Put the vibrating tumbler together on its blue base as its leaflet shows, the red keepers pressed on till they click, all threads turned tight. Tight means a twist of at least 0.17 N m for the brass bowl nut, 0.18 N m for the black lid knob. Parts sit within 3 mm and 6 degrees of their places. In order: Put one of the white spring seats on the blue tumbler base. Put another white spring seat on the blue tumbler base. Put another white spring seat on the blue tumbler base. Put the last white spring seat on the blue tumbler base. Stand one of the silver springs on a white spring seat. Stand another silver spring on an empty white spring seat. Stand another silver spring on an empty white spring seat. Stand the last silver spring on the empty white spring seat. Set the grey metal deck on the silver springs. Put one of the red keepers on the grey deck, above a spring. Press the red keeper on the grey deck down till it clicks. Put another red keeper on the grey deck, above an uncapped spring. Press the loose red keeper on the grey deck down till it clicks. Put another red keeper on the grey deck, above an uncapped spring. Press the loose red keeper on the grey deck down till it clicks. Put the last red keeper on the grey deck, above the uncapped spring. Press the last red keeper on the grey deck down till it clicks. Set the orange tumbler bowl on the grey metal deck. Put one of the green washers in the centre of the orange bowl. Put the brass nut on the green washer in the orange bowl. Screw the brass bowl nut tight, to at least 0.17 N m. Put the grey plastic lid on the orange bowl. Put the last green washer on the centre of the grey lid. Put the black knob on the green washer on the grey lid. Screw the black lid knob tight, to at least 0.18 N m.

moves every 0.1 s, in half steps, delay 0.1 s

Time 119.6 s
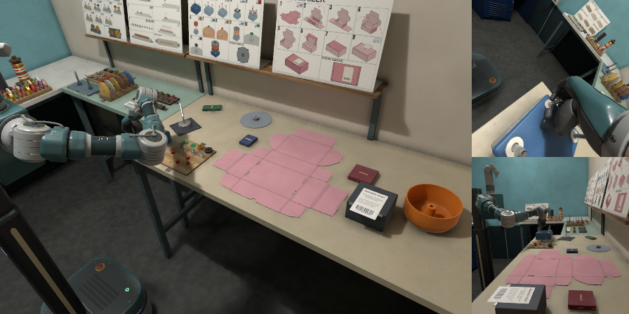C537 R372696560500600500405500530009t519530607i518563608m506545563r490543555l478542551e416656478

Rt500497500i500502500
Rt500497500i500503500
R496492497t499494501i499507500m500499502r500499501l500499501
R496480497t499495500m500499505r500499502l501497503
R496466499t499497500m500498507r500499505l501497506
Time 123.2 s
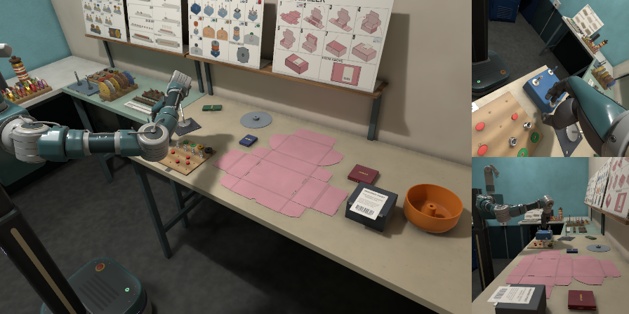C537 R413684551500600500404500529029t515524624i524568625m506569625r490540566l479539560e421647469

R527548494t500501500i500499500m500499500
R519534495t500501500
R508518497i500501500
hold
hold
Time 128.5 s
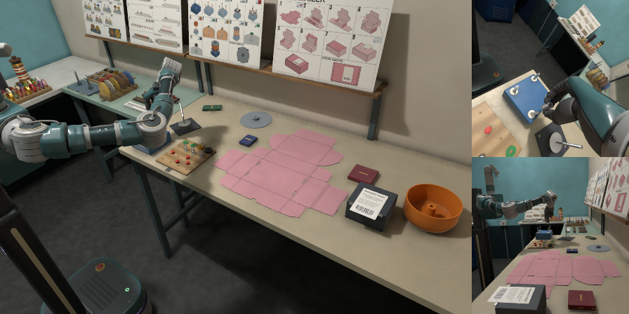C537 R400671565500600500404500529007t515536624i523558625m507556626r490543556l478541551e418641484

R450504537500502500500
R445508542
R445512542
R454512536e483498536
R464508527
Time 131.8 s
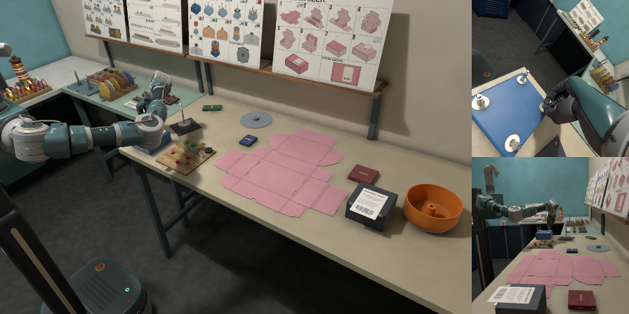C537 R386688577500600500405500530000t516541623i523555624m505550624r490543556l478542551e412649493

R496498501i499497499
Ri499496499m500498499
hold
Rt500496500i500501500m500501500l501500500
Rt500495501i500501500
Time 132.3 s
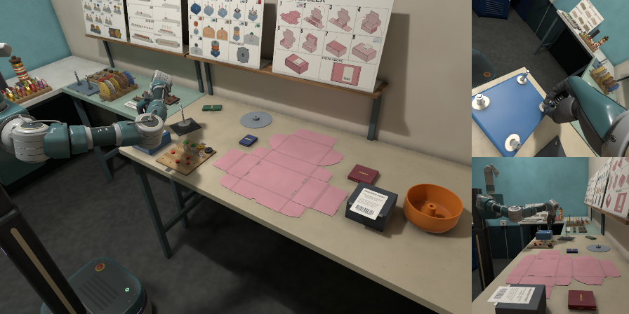C537 R386688577500600500405500530000t516540623i523555624m505550624r490543556l478542551e412649493

Rt501495500
Rt501494501i500499500m500500501
Rt500494500m500499500
Rt499493501m500499500
Rt498493500
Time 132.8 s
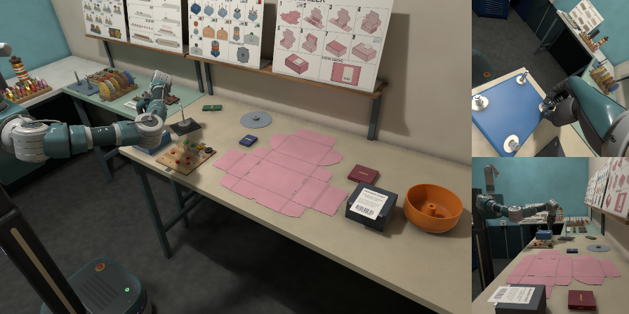C537 R386688577500600500405500530007t516531624i524556625m505550624r490543556l479542551e412649493

Rt498493500
Rt498493500
Rt498493500
Rt499494500
hold
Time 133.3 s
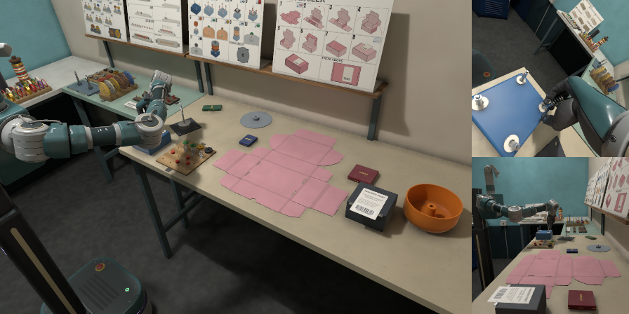C537 R386688577500600500405500530017t513521624i524556625m505550624r490543556l479542551e412649493

hold
R496496499
R496492499
R494488499t500501500
R494488499
R494488501
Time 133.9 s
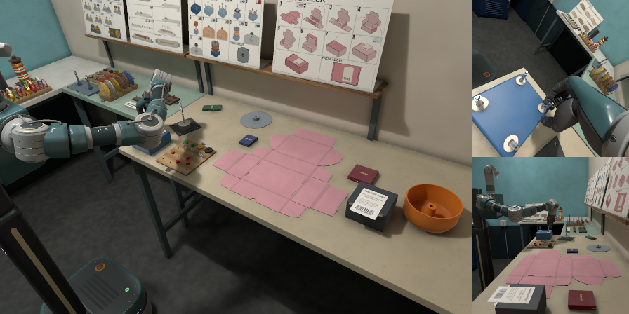C537 R386687577500600500405500530019t513519624i523555625m505550624r490543556l479542551e412648493

R492488501
hold
R496496499
hold
hold
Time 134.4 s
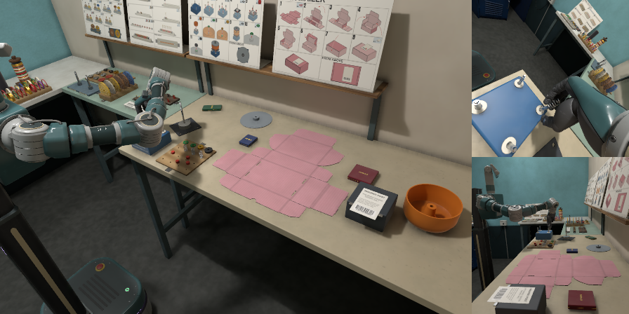C537 R385685577500600500405500530018t513520624i523555624m505550624r490543556l479542551e412648494

R494494499
R494490501
R492488501
R492488501
R492488501
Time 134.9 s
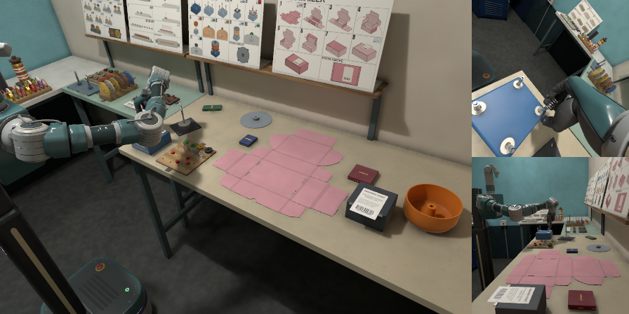C537 R384683578500600500405500530018t513520624i523555624m505550624r490543556l479542551e412647494

R494486501t500499500
R494486501t500498500
R494486499
R494492499
Rt500499500
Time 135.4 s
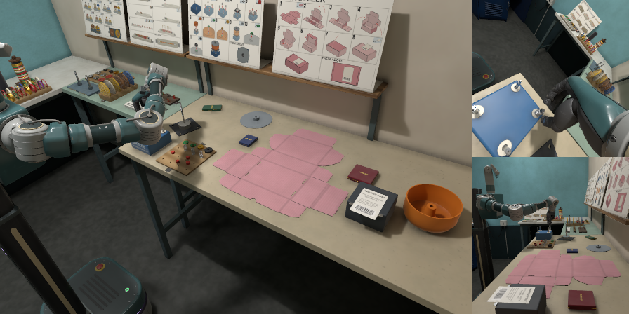C537 R383680578500600500405500530019t513518624i523555624m505550624r490543556l479542551e412646495

hold
hold
R498488500t502508500i500512501m501517501r500497510l501497508
R498478500e503480505
R496480499e501486504
Rr500500502l500500503e499496504
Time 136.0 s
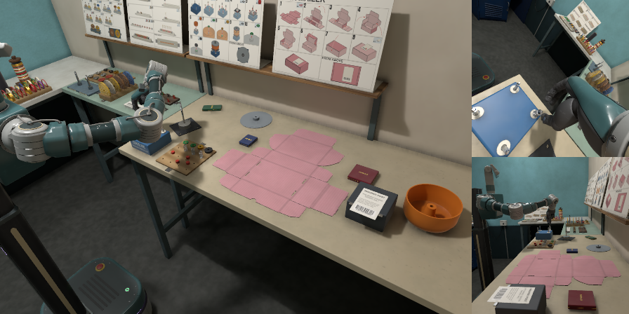C537 R383677578500600500405500530026t515525624i523566625m506566625r490540566l479539558e412643495

Rm500502500
Rt500501500
R501498496
R514498486
R530498472
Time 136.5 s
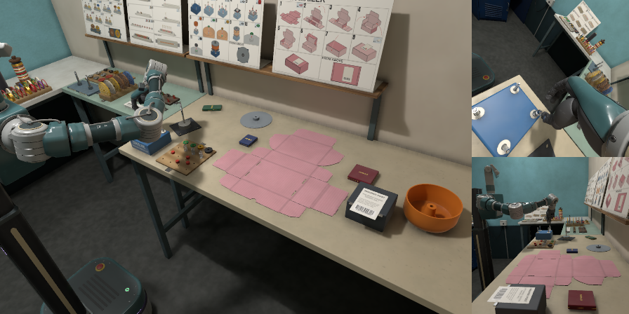C537 R384677577500600500405500530026t515526624i523567625m506568625r490540566l479539559e413643494

R551500457
R565500445
R574498436
R581498429500498500500e525494439
R585506428e523492439
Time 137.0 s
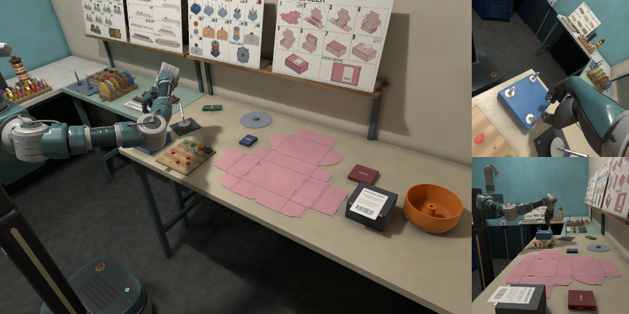C537 R402677563500600500404500530026t515526624i523567625m506568625r490540566l479539559e419644480

R585514430e518496444
R578534435498498498500e511506451
R570548439e506514456
R558558450e503516468
R546556460
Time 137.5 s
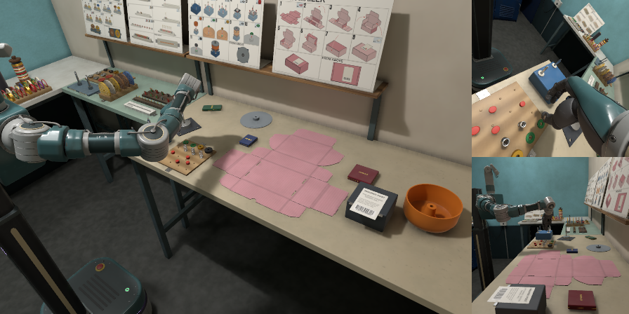C537 R422686546500600500404500528026t515526624i523567625m506568625r490540566l479539559e422645467

R535546471
R524532477
R512516488
hold
hold
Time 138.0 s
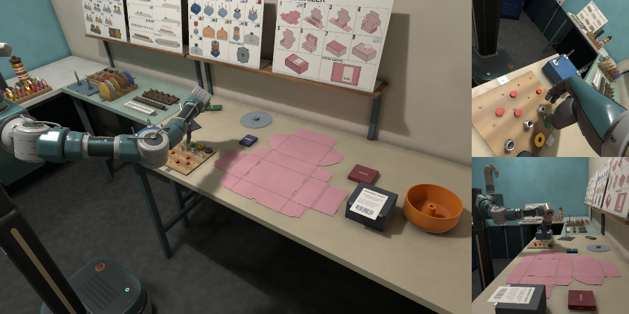C537 R428694542500600500404500528026t515526624i523567625m506568625r490540566l479539559e422648464

hold
R498514500
R498528502
R498532502
R496526501
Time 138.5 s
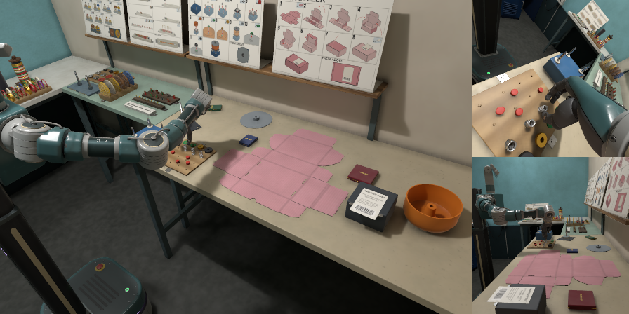C537 R428698542500600499404501528026t515526624i523567625m506568625r490540566l479539559e421649465

R496516499
R496510499
R498510500
R498512500
R498508500
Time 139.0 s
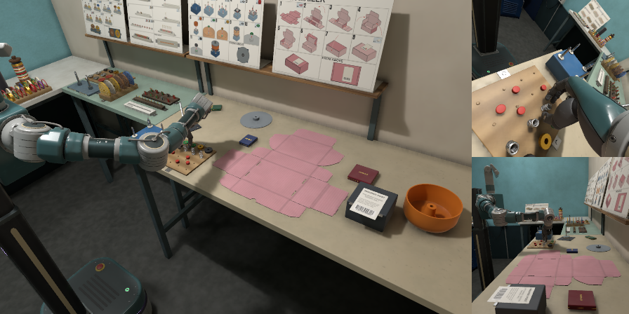C537 R428702542501600500404501528026t515526624i523567625m506568625r490540566l479539559e421651465

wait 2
R496498499
Rt500502500i500497500m500498500
Rt500505500i500495500m500495500
Ri500495500
Rt500504500i500494500m500495500
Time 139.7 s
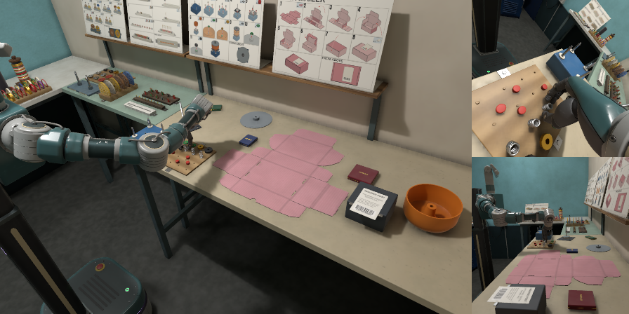C537 R428703542501600500404501528018t515530624i523563626m506564625r490540566l479539559e421651465

Rt500504500i500494500m500495500
Rt500504500i500494500m500495500
Rt500504500i500494500m500495500
Rt500504500i500494500m500495500
Rt500501499i500498499m500499499
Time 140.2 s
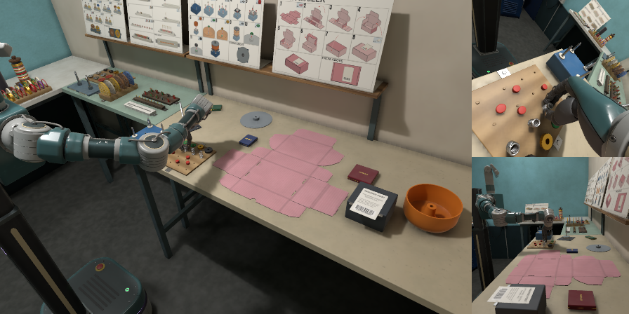C537 R428703542501600500404501528008t515534625i524555626m506557626r490540566l479539559e421651465

Rt500506498i499497498m500498498r500500499l500500499
Rt501511497i499496498m500497498r500500497l500500497
Rt501513496i499495498m500496498
Rr500500497
R496490499i498493498m499494498r500500497l501501498
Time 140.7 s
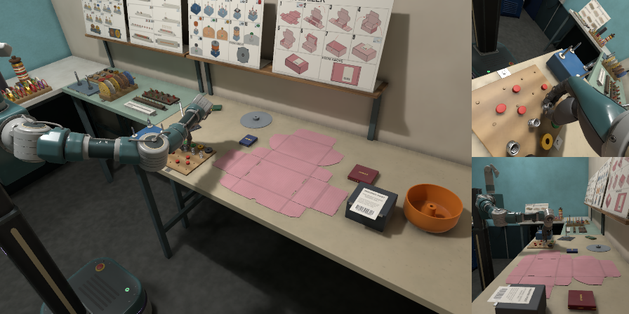C537 R428703542501600500404501528006t515536624i524555626m507558625r490540563l479539557e421651465

R496482499l501501498
R496476501r500500497l501501498
R494474501t502510497r500500497l500500498
R489466506500504500500
R484456512500510500500r500501497l500500498
